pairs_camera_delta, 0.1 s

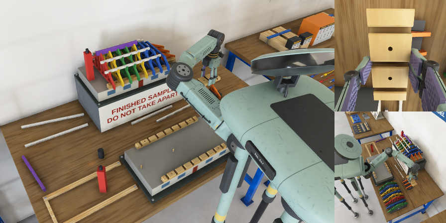R 218 -180 1621, -7 73 68, 61 57 -55, 57. Base. Camera 1062, 7 -73 -68

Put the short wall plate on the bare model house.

grip=-9 | base forward=-2 left=+0 turn_left=+0.2
